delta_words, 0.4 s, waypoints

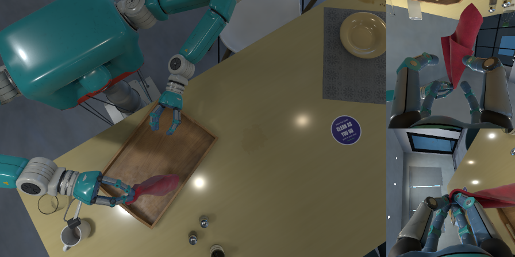R -171 658 -67, 94 26 -23, -4 74 67, 3, tips 0 -7 124, 7 0 124, 0 10 128, -7 0 125. L -111 834 128, -29 18 -94, 71 70 -9, 55, tips 0 34 123, 34 0 123, 0 -34 123, -34 0 123. Camera 1106, -1 99 15, 100 1 0

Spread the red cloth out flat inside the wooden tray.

R away 1 tipaway 0 close 3t500530475i463500464m500453455r540500461 L right 0 tipaway 0 close 1t500500500i500500500m500500500r500500500
